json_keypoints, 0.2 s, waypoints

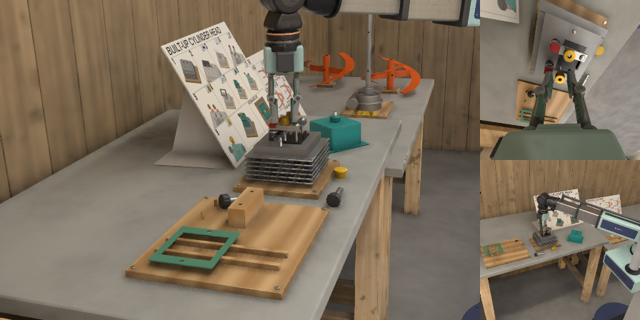R 565 470 129, 0 0 -100, -93 -37 0, 25. Base. Camera 209 1633 446, 34 -88 -32, -94 -35 -4
{"arm": {"points": [565.2, 470.1, 249.4, 586.0, 478.7, 129.4, 544.2, 461.9, 129.4]}, "base": [0.0, 0.0, 0.000]}

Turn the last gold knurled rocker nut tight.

{"arm": {"points": [565.3, 470.1, 249.5, 576.1, 489.8, 129.5, 554.2, 450.5, 129.5]}, "base": [0.0, -0.2, 0.000]}
